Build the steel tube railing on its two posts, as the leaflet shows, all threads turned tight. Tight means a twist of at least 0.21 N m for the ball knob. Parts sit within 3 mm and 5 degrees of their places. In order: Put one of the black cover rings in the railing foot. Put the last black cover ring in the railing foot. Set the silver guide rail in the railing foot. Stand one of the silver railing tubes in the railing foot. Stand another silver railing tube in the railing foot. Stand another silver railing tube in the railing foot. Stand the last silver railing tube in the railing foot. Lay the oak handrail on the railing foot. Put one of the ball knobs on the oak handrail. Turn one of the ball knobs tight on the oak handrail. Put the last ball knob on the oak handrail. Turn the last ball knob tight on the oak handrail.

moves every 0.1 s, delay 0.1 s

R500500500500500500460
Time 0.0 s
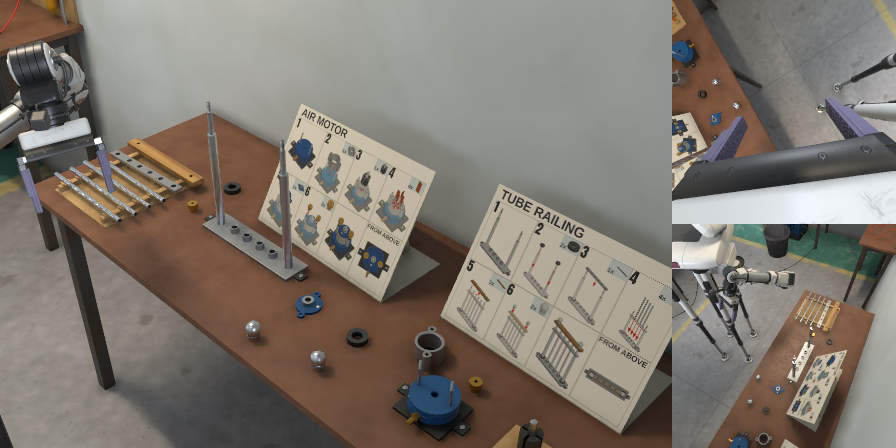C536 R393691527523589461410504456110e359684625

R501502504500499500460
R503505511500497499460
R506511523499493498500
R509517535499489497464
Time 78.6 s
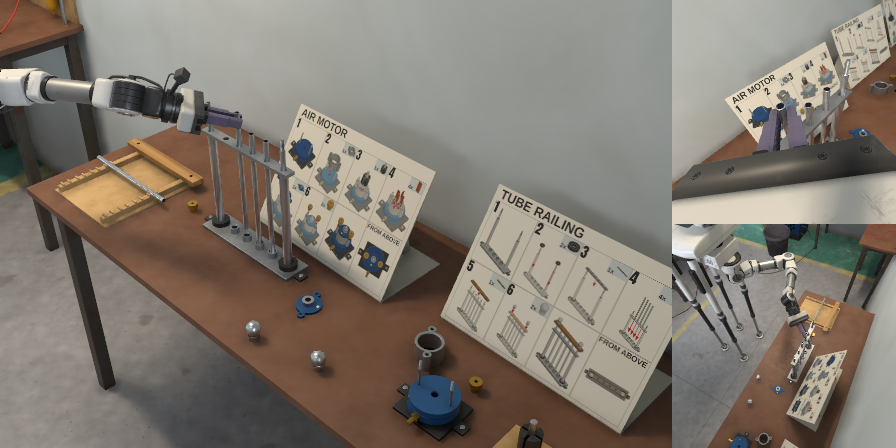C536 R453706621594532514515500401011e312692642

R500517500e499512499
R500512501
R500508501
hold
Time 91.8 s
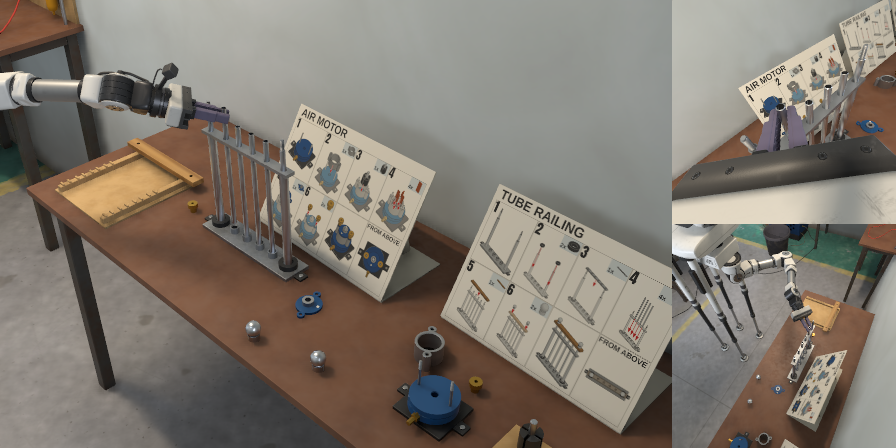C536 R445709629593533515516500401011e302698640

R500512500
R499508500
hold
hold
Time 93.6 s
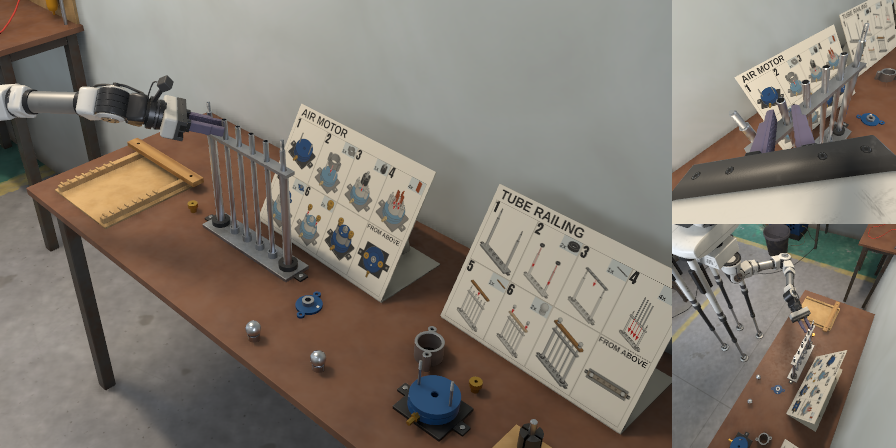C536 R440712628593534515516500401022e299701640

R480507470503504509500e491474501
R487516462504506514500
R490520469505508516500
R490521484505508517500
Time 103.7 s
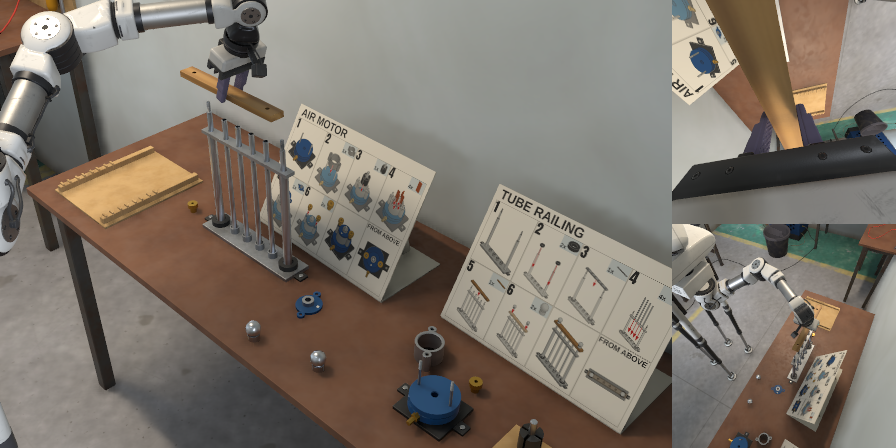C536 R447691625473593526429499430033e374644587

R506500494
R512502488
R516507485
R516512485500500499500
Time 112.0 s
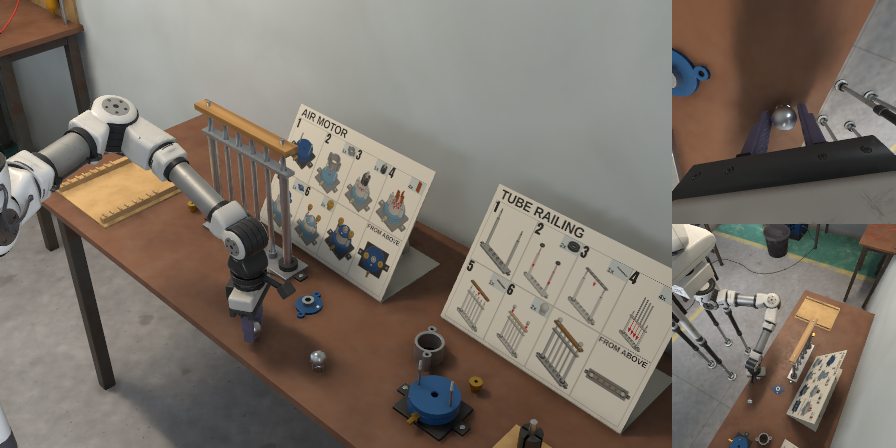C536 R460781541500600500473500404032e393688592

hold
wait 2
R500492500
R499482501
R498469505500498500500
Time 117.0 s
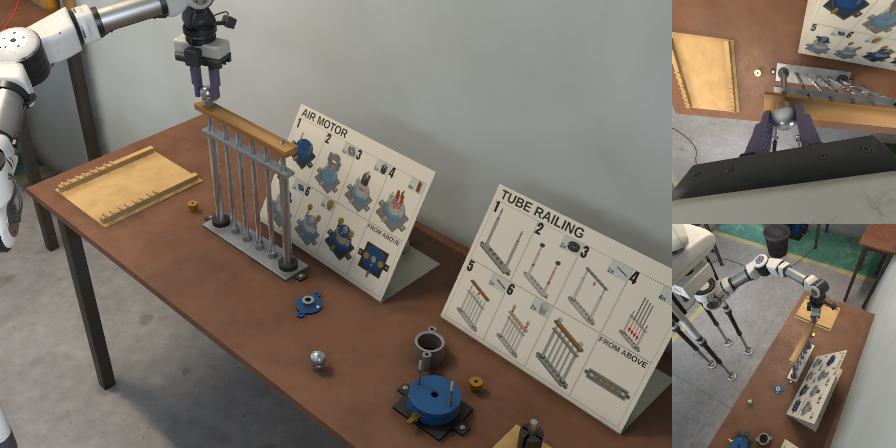C536 R433699639499600500590501457031e356654593

hold
R500501500500521500500
R500501500500542500500
R500501500500551500500
R500501500500552500500
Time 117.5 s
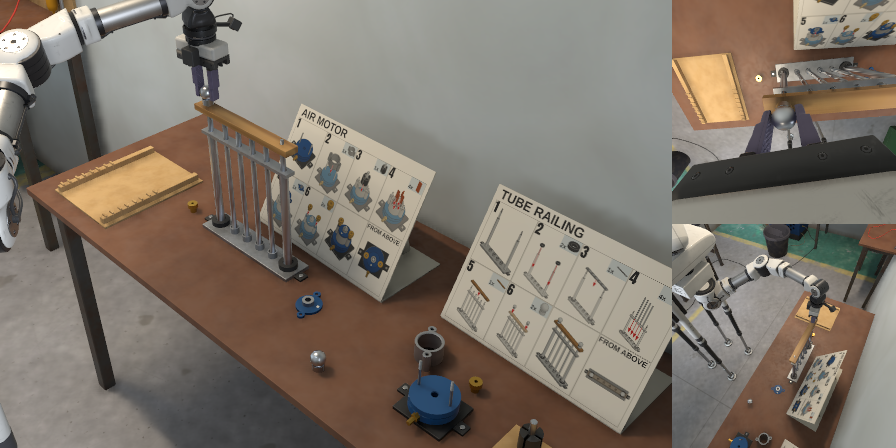C536 R433699639499600500574501432031e356655594

R500501500500552500500
R500501500500552500500
R500501500500552500500
R500501500500552500500
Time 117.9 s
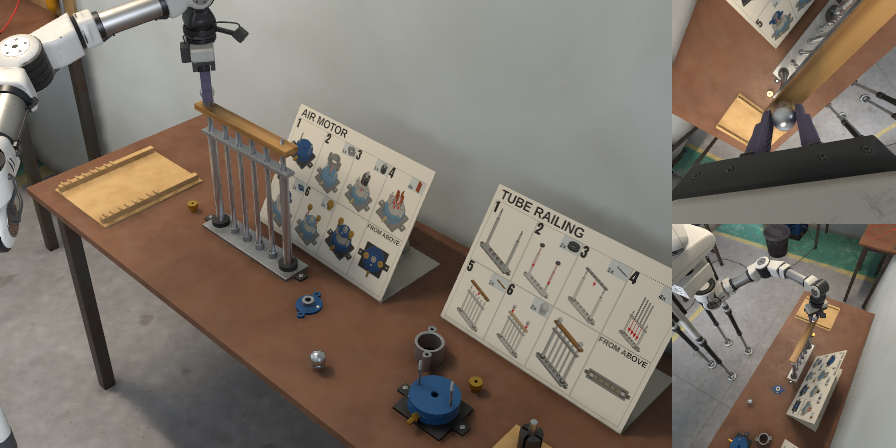C536 R433699639499600500496500400031e356658595

R500501500501552500500
R500501500501552500500
R500501500500553500500
R500501500500553500500
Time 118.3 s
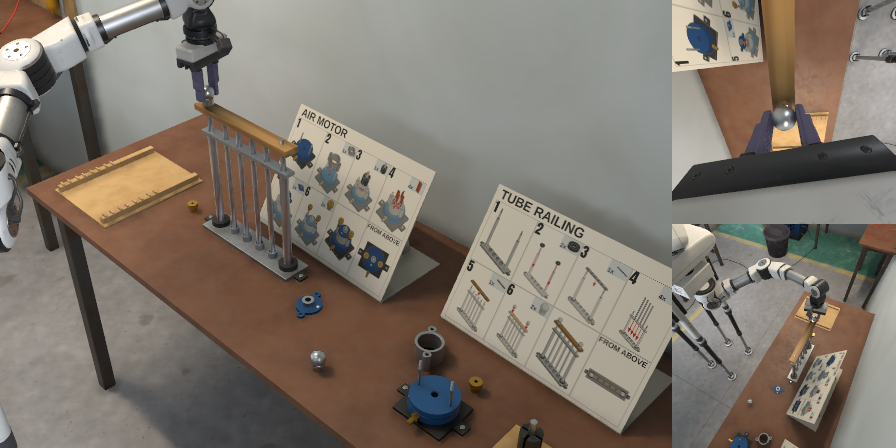C536 R433699639499600500428499431031e357661596

R500501500500552499500
R500501500500552499500
R500501500500552500500
R500501500500552500500
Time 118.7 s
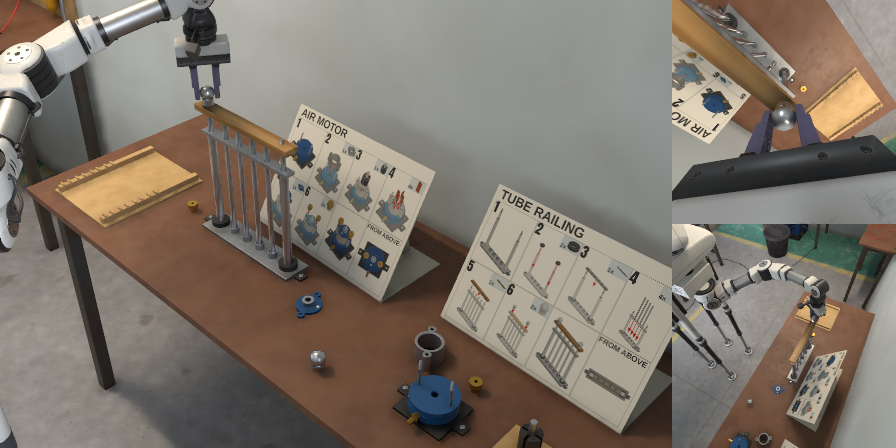C536 R433699639499600500400499492031e357662596

R500501500500552500500
R500501500500548500510
R500501500500530500509
R500501500500511500500
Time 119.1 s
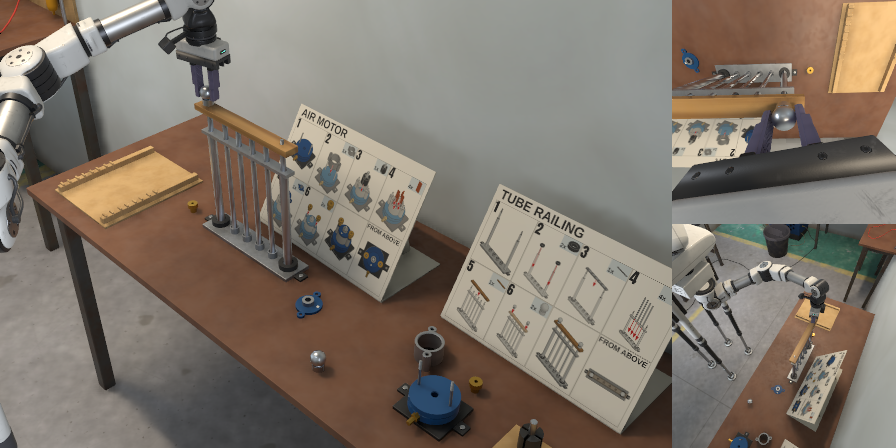C536 R433699639499600500421499562031e357664597

hold
hold
hold
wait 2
R500500500500478500500
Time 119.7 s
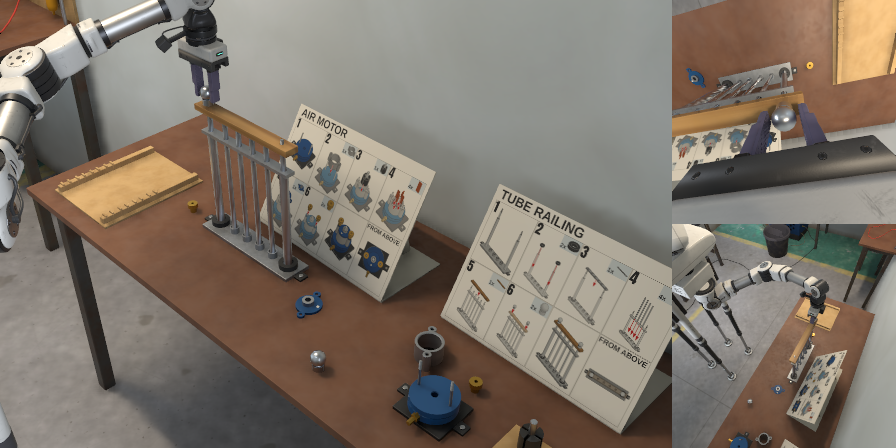C536 R433699639499600500428499569040e357664597

R500500500500455500500
R500500500500446500500
R500500500500445500500
R500500500500445500500
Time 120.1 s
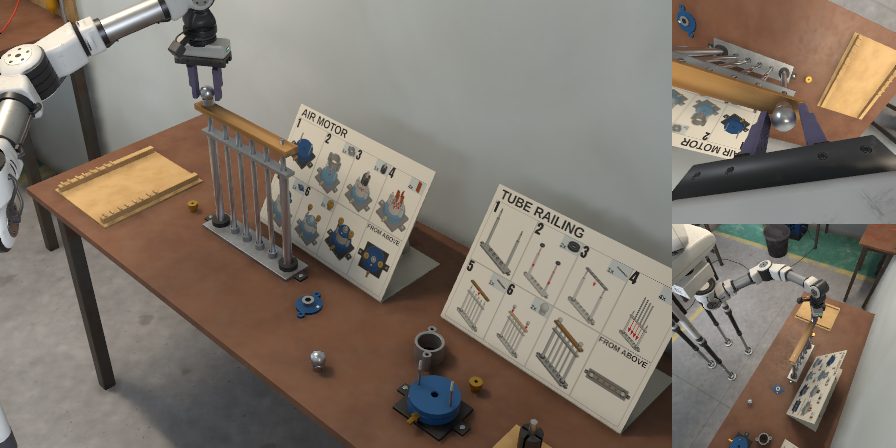C536 R433699639499600500401499514040e357663596

R500500500500445500500
R500500500500445500500
R500500500500445500500
R500500500500445500500
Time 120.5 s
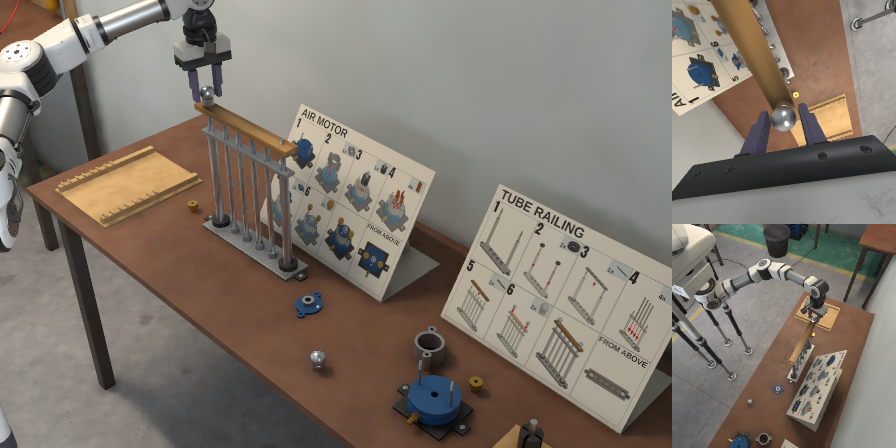C536 R433699639499600500422499437040e356661596

R500500500500446500500
R500500500500446500500
R500500500500445500500
R500500500500445500500
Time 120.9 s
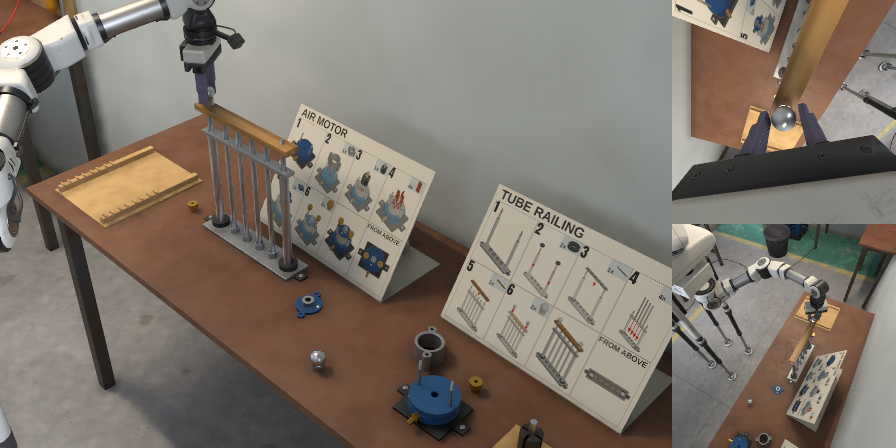C536 R433699639499600500502500400040e356658595

R500500500500445500500
R500500500500445500500
R500499500500445500500
R500500500500445500500
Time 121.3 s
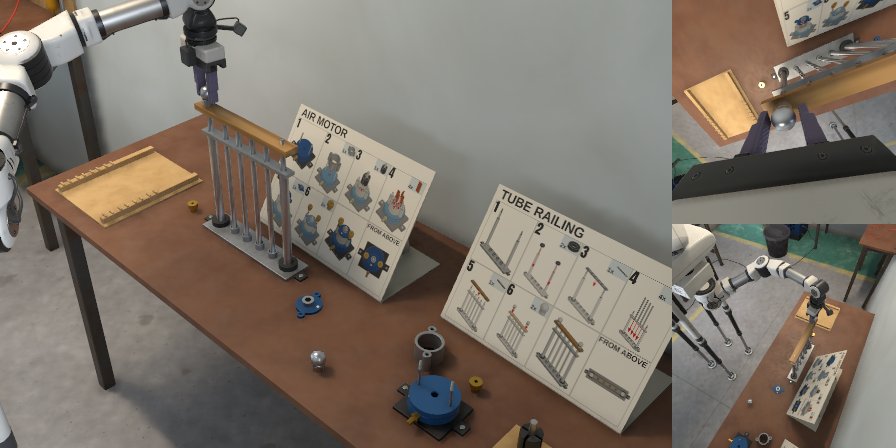C536 R433699639499600500567501426040e356656594

R501500500500445500500
R500500500500446500500
R500500500500446500500
R500500500500445500500
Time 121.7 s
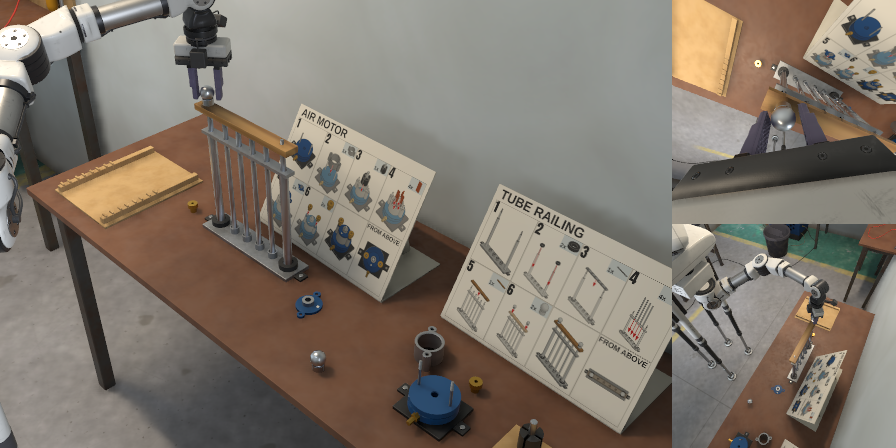C536 R433699639499600500600501497040e356652593

R501500500500445500500
R500500500500445500500e499503501
R500499500500445500500
R500500500500445500500
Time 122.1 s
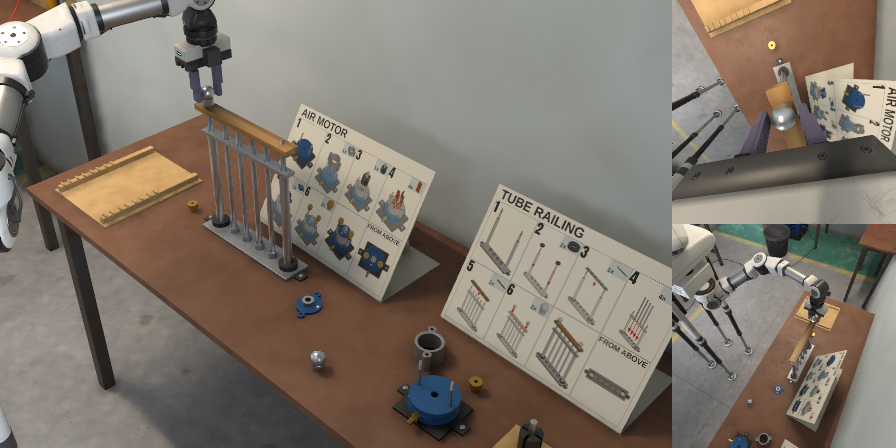C536 R433699639499600500570500571040e356650592

R500500500500445500500
R500500499500446500500
R500500500499449500500e501495497
R500500500499468500500
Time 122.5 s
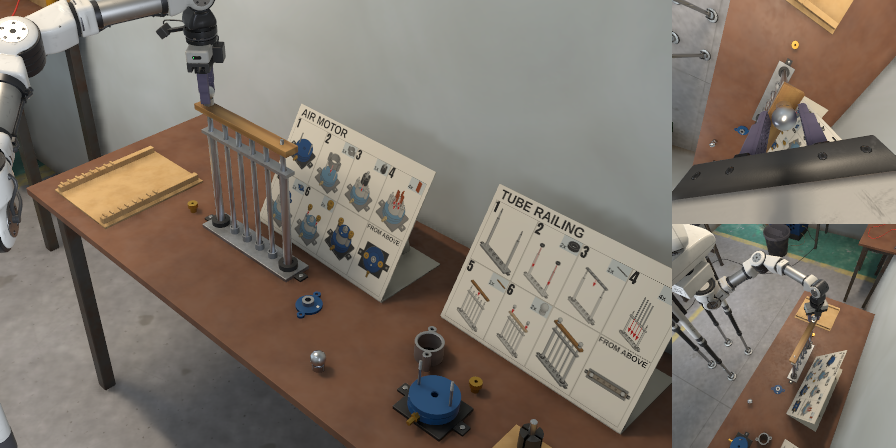C536 R433699639499600500498500600040e357647590

R500501500500488500500
R500500500
R500500500500500500480
hold
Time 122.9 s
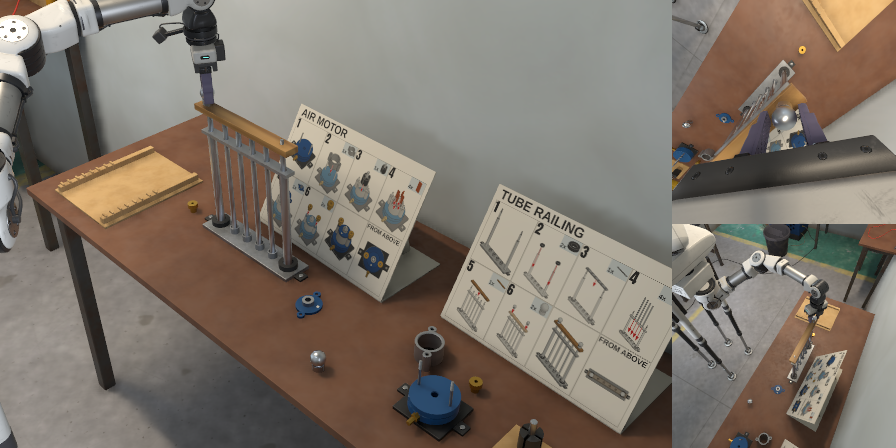C536 R433699639499600500478499598040e357647590

hold
hold
hold
hold
R500500499500504500500
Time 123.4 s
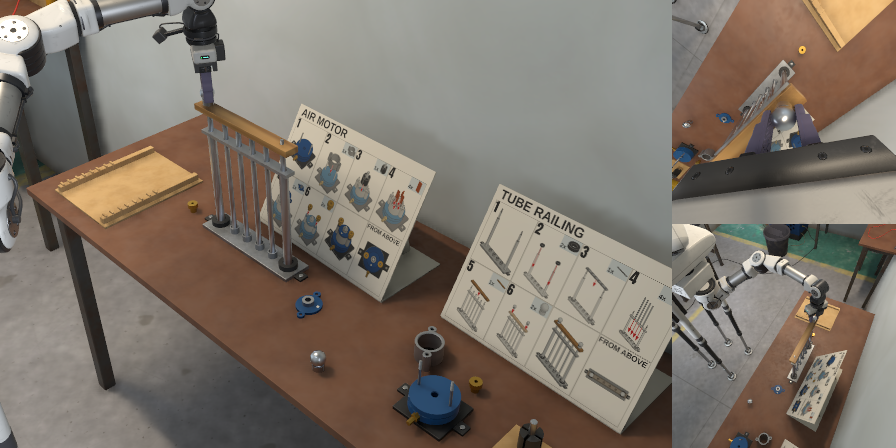C536 R433699639499600500478500598031e357647590

R500500499500523500500
R500500500500543500500
R500500500500553500500
R500500500500555500500
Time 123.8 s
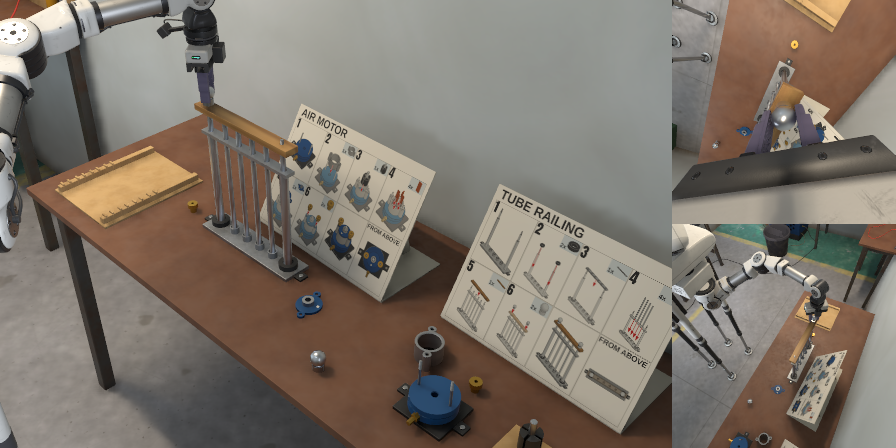C536 R433699639499600500530500595031e357649591

R500500500500555500500
R500500500500555500500
R500500500500555499500
R500500500500555499500
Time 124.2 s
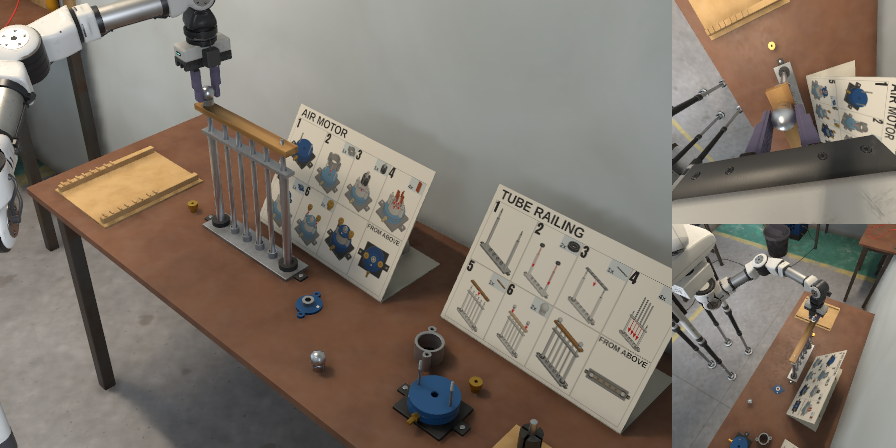C536 R433699639499600500585501552031e356652593

R500500500500555500500
R500500500500555499500
R500500500500555499500
R500500500500555499500
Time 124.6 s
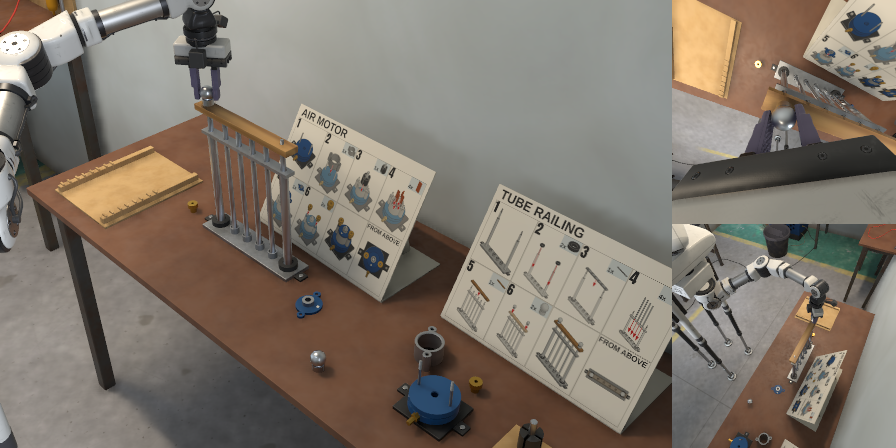C536 R433699639499600500597501474031e356656594

R500500500500555499500
R500500500500555499500
R500500500500555499500
R500500500500554500500
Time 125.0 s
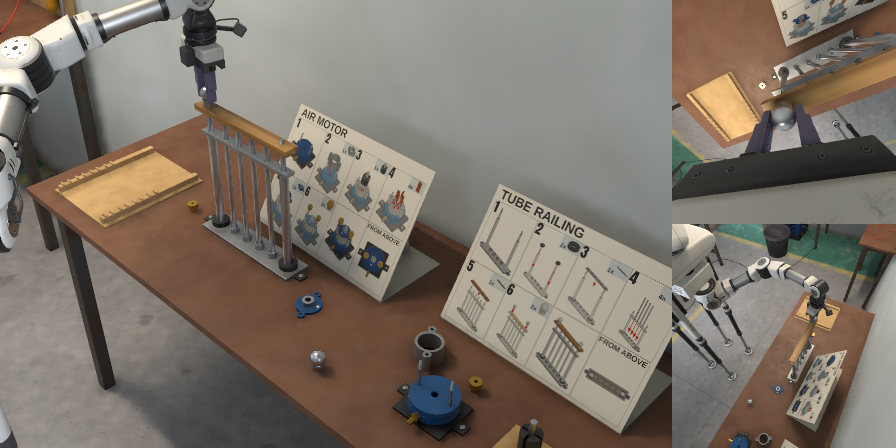C536 R433699639499600500538501407031e356659595

R500500500500554500500
R500500500500555500500
R500500500500555500500
R500500500500555500500
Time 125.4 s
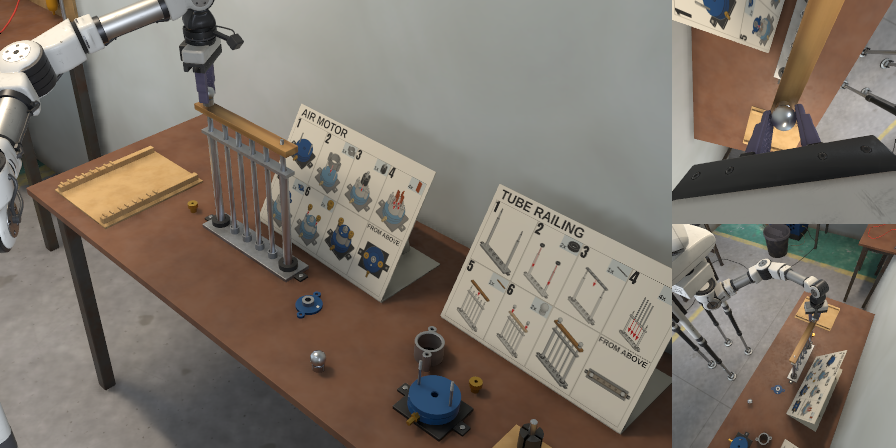C536 R433699639499600500469500405031e356661596

R500500500500555500500
R500500500500555500500
R500500500500555500500
R500500499500555500500e499493498
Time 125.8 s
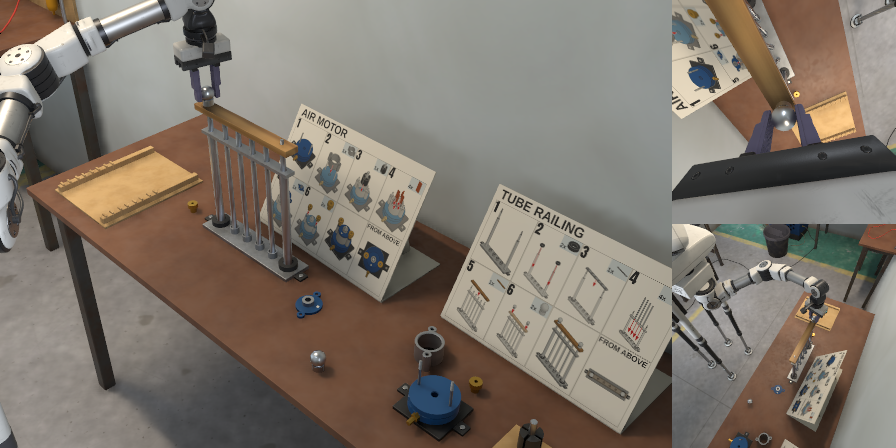C536 R433699639499600500409499458031e357663596

R500500499500555500500
R500500499500555500500
R500500499500555500500
R500500499500551500510
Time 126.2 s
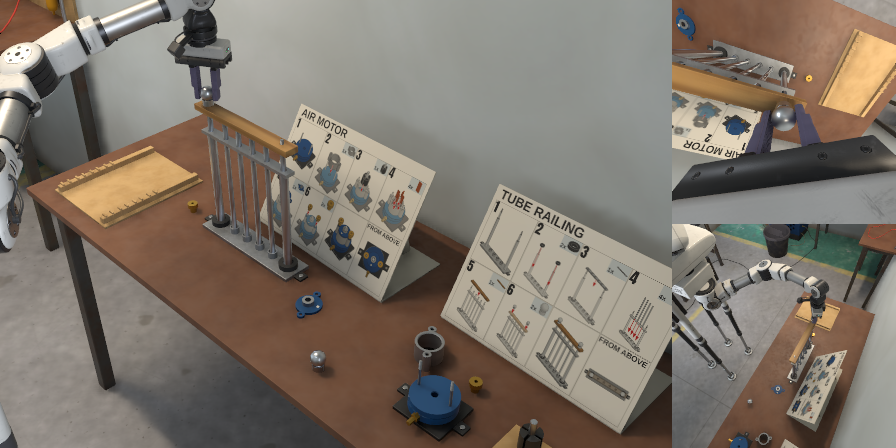C536 R433700639499600500407499537031e357662596

R499500500500532500509
R499500500500512500500
hold
hold
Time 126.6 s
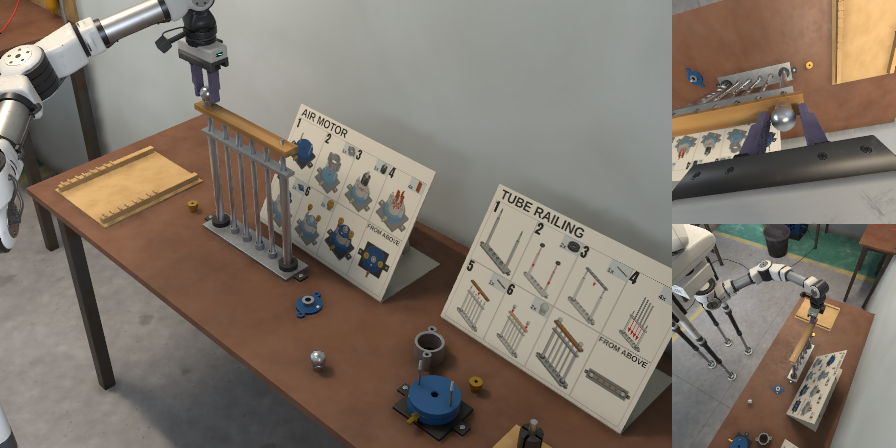C536 R433700639499600500428499569041e357663596

hold
hold
hold
R500500500500478500500
R501500500500455500500
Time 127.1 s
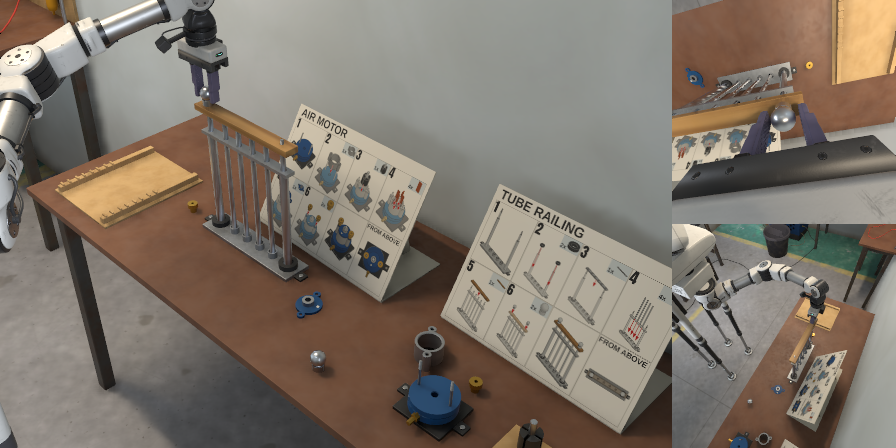C536 R433700639499600500425499567040e357663596

R500499500500446500500
R500500500500445500500
R500500500500445500500
R500500499500445500500
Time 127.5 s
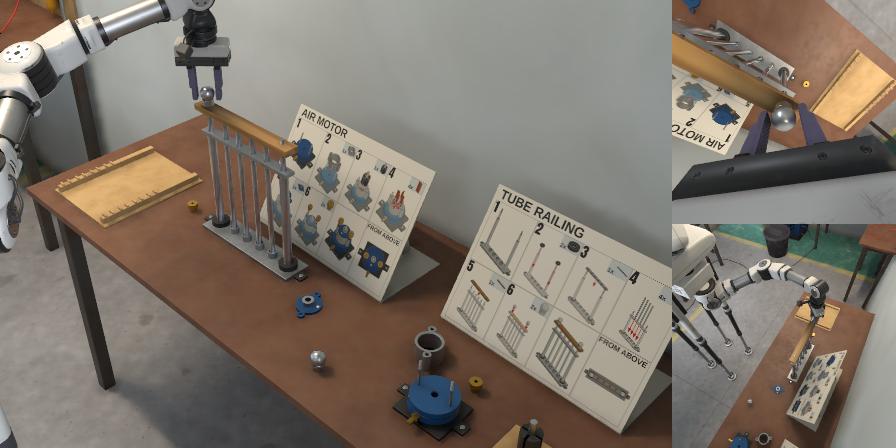C536 R433700639499600500400499493040e356661596

R500500500500445500500
R500500500500445499500
R500500500500445499500
R500500500500445500500
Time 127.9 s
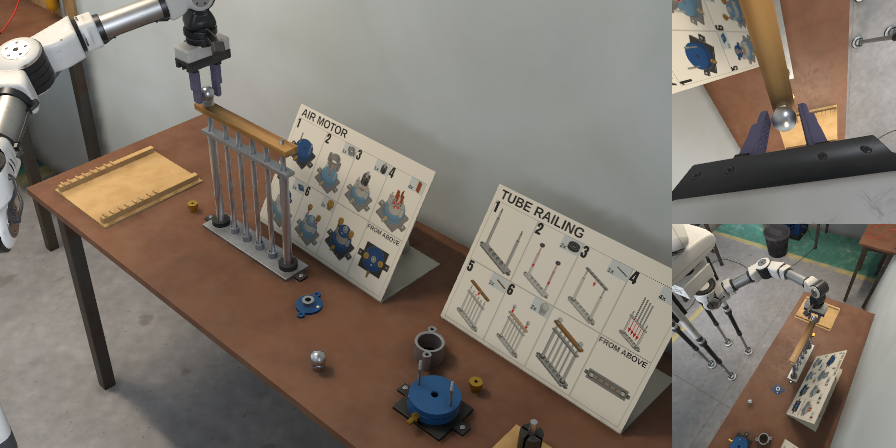C536 R433700639499600500436500423040e356659595

R500499500499446500500
R500500500499446500500
R500500500500445500500
R500500500500445500500
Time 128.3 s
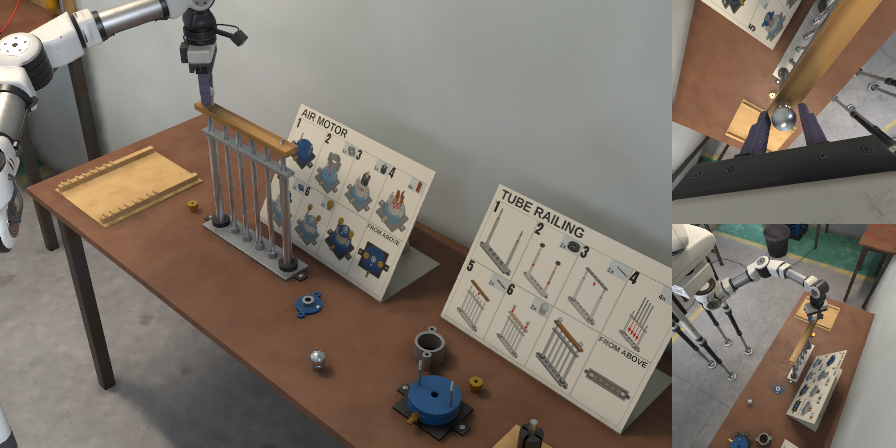C536 R433700639499600500512500401040e356657594

R500500500500445500500
R500500500500445500500
R500500500500445500500
R500500500500445500500
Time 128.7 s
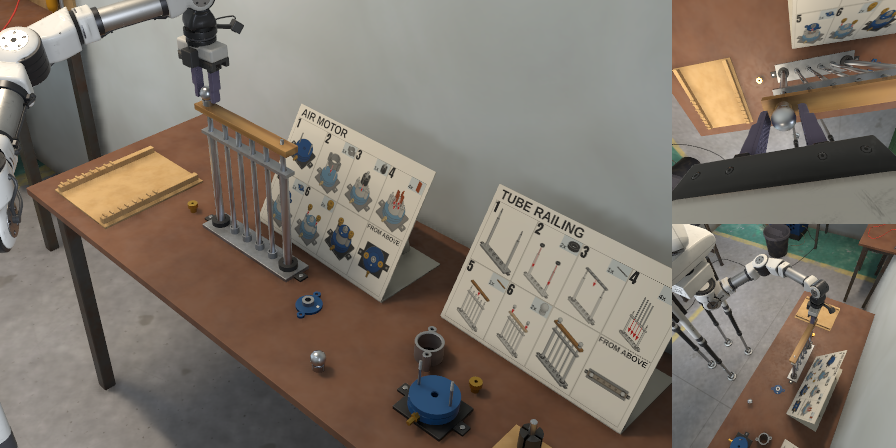C536 R433700639499600500581501441040e356653593

R500500500500445500500
R501500500500446500500e501499500
R500500500500446500500
R500500500499445500500
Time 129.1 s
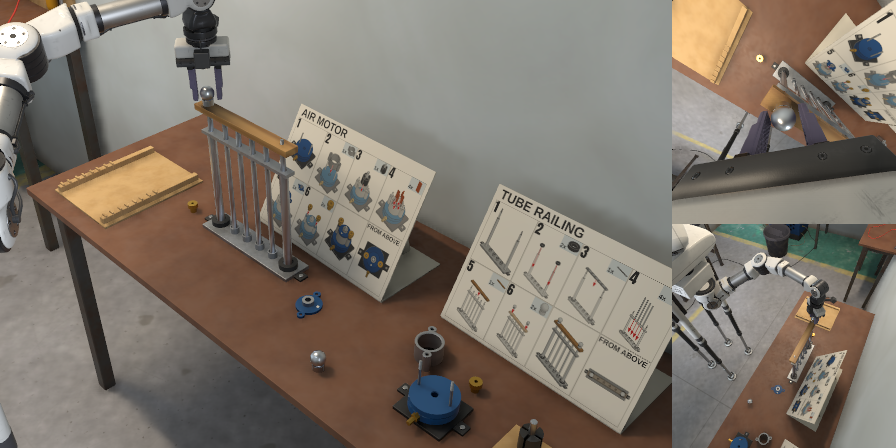C536 R433699639499600500598501518040e356651592

R499500500499445500500e500501500
R500499500500445500500e500505502
R500500500500445500500
R500500500500445500500
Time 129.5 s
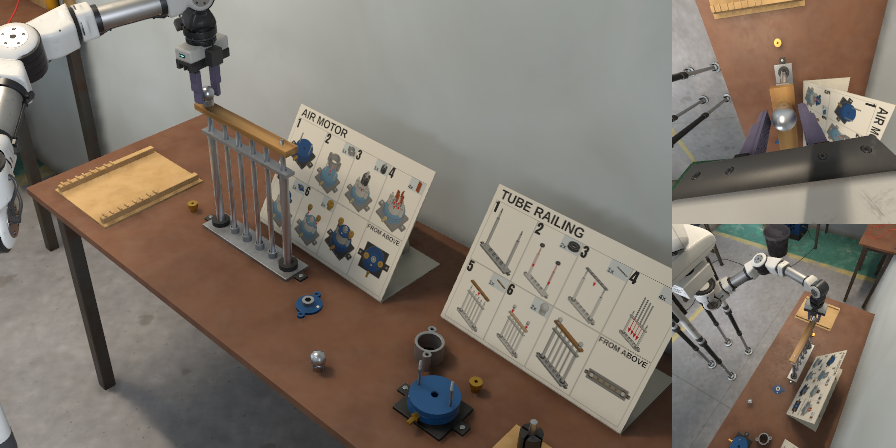C536 R433699639499600500546500589040e356650592

R500500500500445501500
R500500500499449500500
R501500500500468500500
R500500500
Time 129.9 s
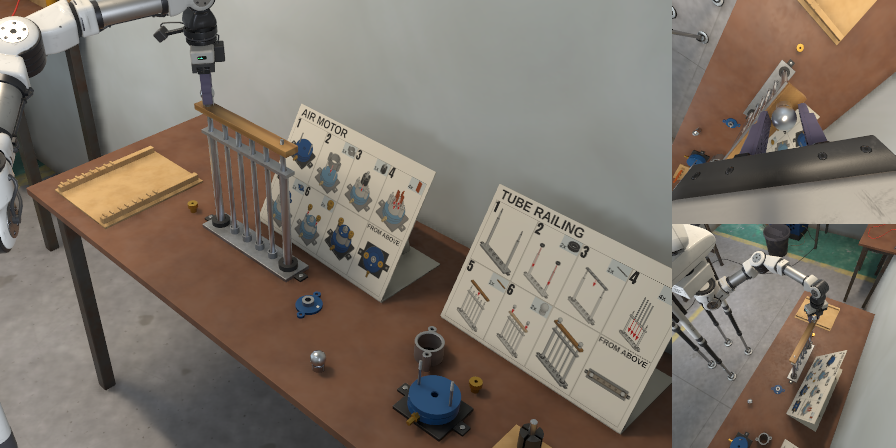C536 R433699639499600500482500598040e357647590

hold
R500500500499500500480
hold
R500500500500500500500
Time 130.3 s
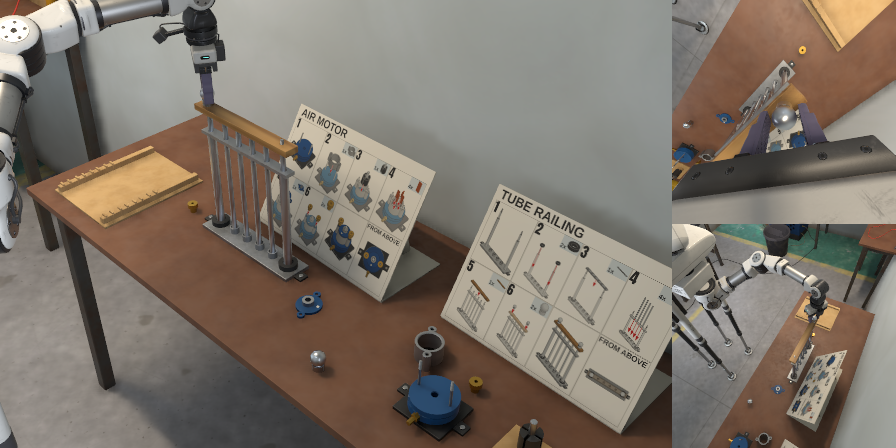C536 R433699639499600500478500598034e357647590

hold
R500500500500504500500
R500500500500523500500
R500500500501543500500
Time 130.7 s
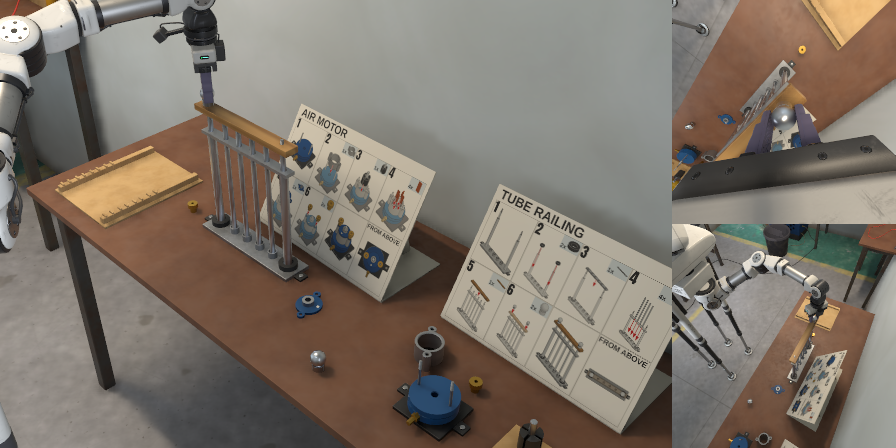C536 R433699639499600500484500599031e357647590

R500500500500553500500
R500500500500554499500
R500500500500555499500
R500500500501555500500
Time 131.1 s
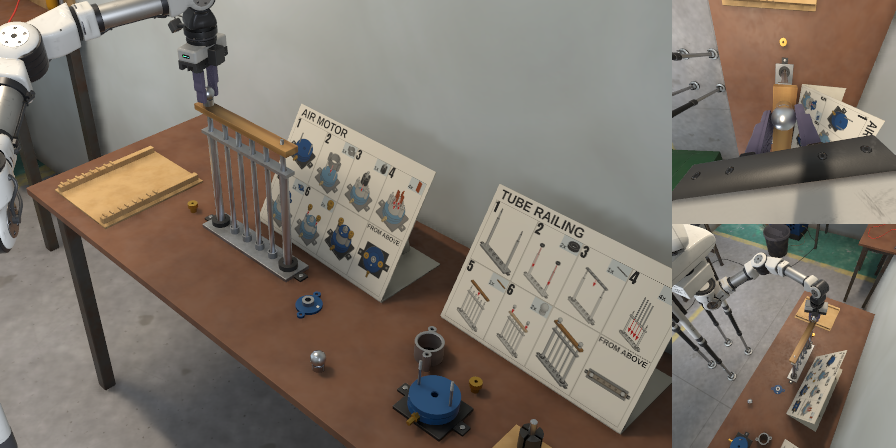C536 R433699639499600500557501582031e357650592

R500500500501555500500
R500500500500555499500
R500500500500555499500
R500500501500555499500
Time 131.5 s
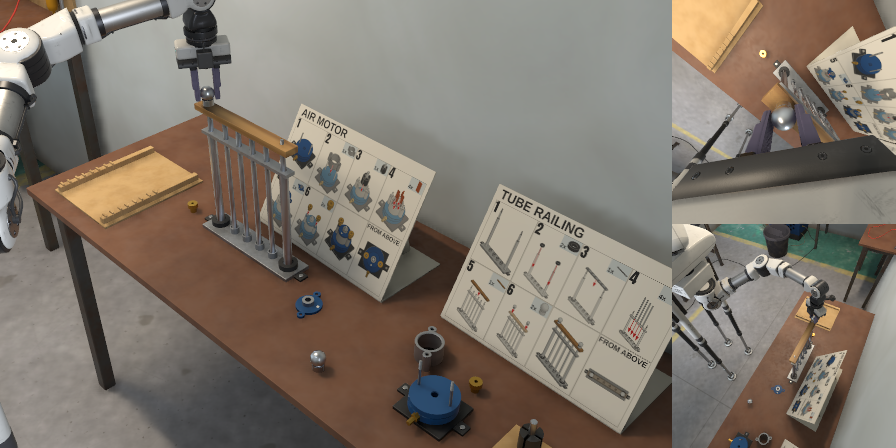C536 R433699639499600500599501514031e356654593

R500500501500555499500
R500500501500555499500
R500500500500554499500
R501500500500554499500
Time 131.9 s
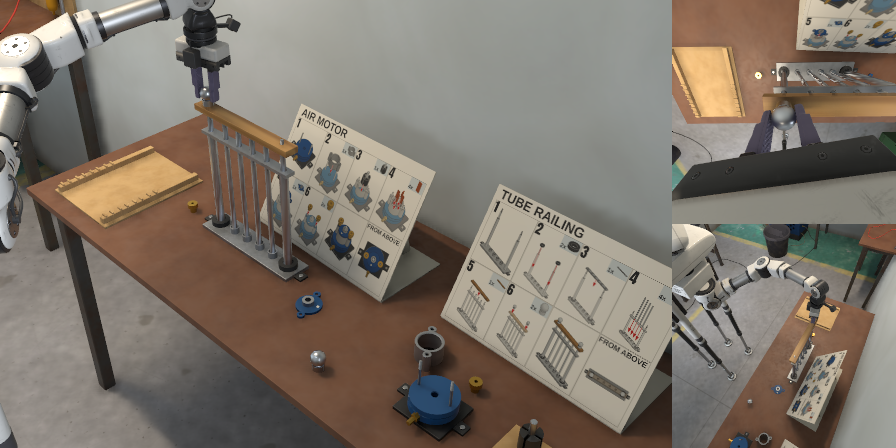C536 R433700639498600500578501438031e356657594

R501500500500555499500
R501500500500555499500
R500500500500555500500
R500500500500555500500
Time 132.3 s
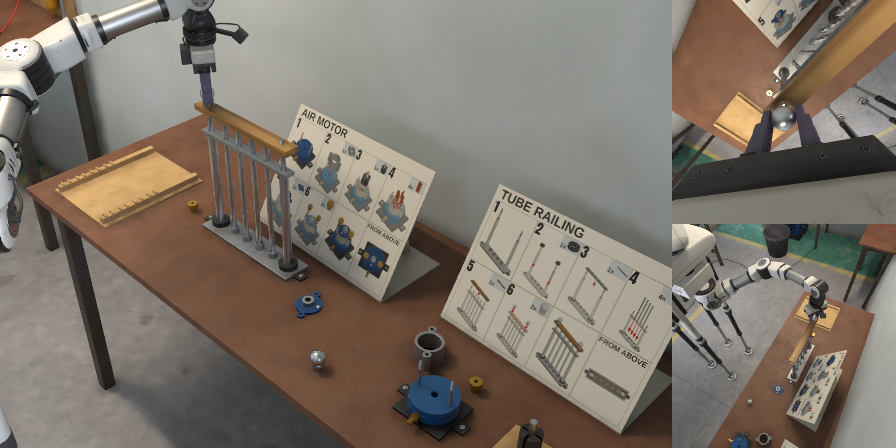C536 R433700639499600501509501400031e356660595

R500500500500555500500
R500500500500555500500
R500500500500555500500
R500500500500555500500
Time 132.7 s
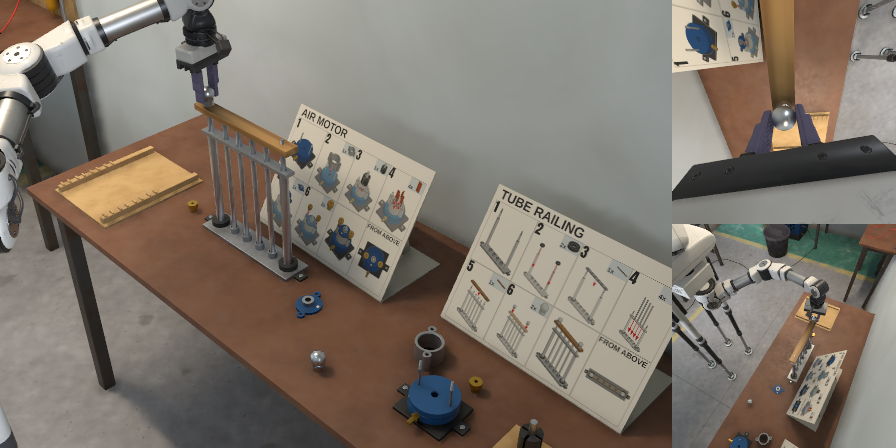C536 R433700639499600500434500425031e356662596

R500500499500555500500
R500500499500555500500e500494499
R500500499500555500500
R500500499500555500500
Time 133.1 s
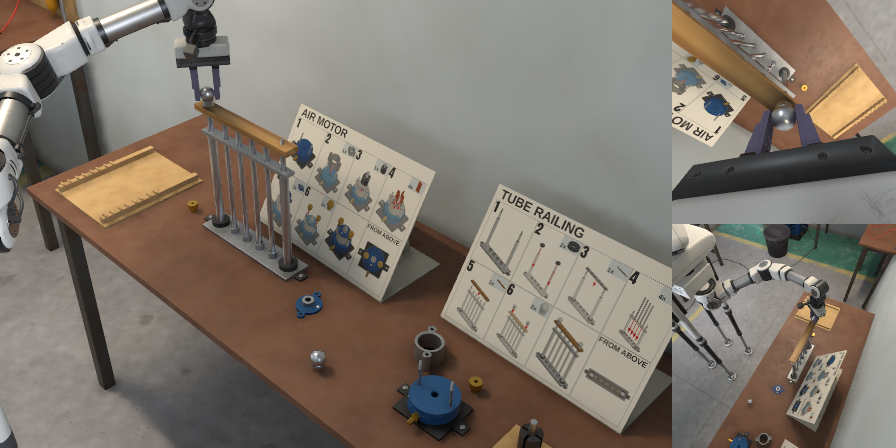C536 R433700639499600500400499497031e356662596

R500500499500555500500
R500500499500551500510
R499500499500532500509
R499500499500512500500
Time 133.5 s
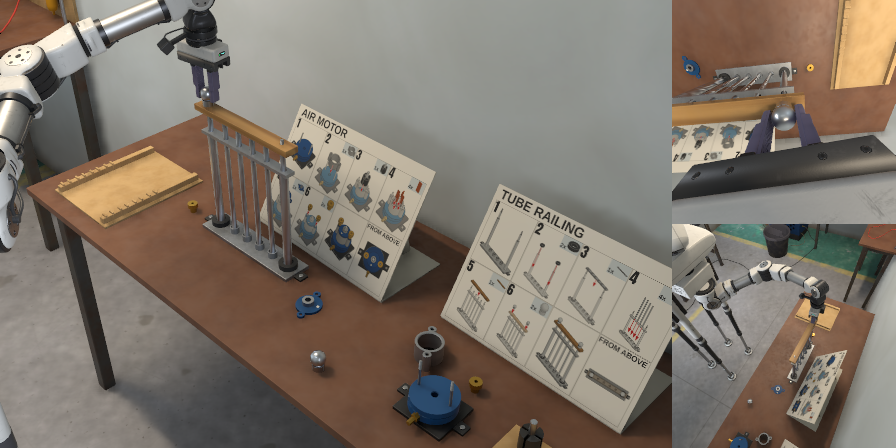C536 R433700639499600500425499566031e357663596

hold
hold
hold
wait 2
R500500500500478500500
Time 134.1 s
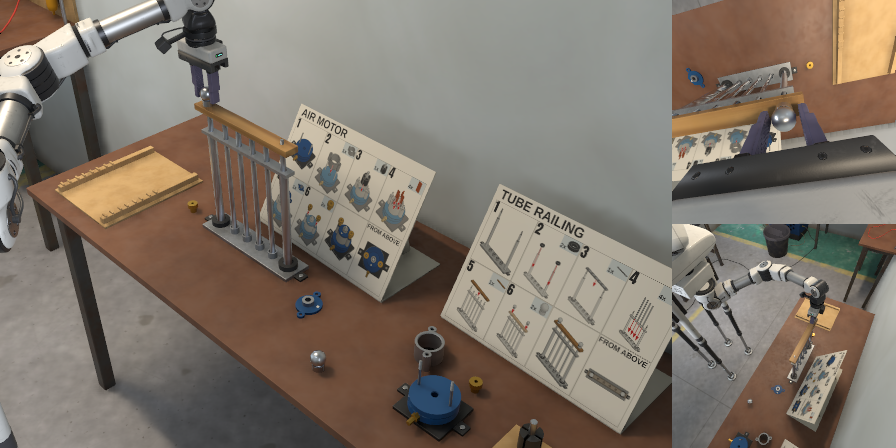C536 R433700639499600500428499569040e356664596

R500500500500455500500
R500500500500446500500
R500500500500445500500
R500500501499445500500
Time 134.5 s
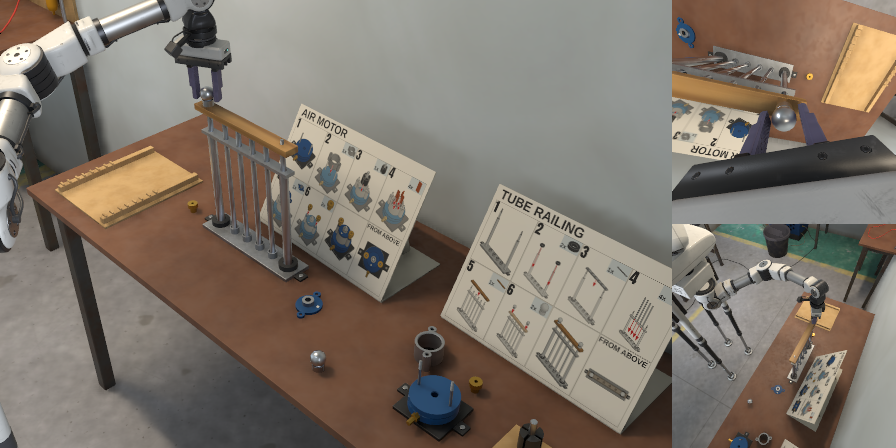C536 R433700639499600500403499524040e356662596

R500500500499445500500
R500500500500445500500
R500500500500445500500
R500500500500445500500
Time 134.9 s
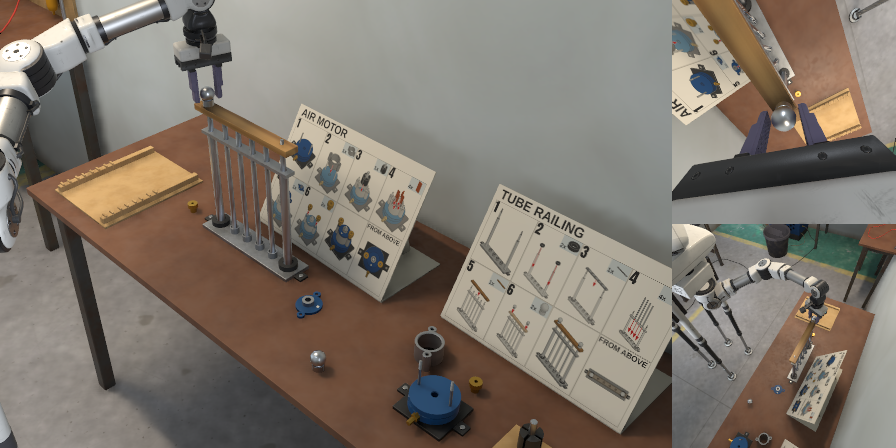C536 R433700639499600500416499446040e356660595

R500500500500445500500
R500500500500446500500
R500500500500446500500
R500500500500445500500
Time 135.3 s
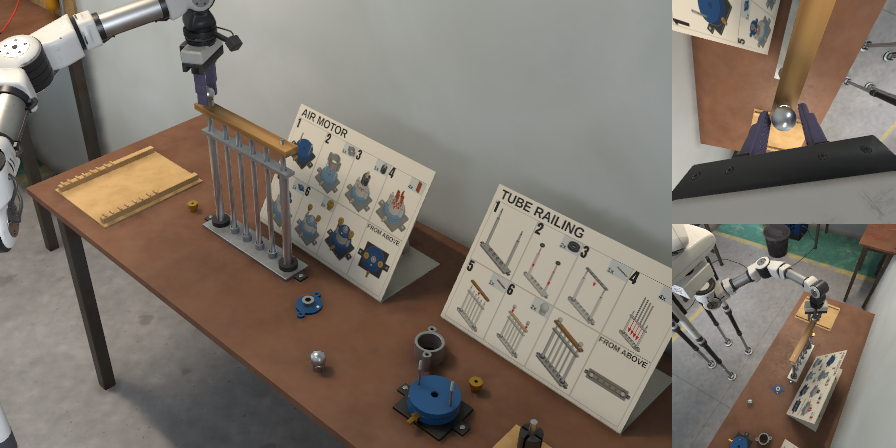C536 R433700639499600500491500400040e356657594

R500499500500445500500
R500500500500445500500
R501500500500445500500
R500500500500445500500
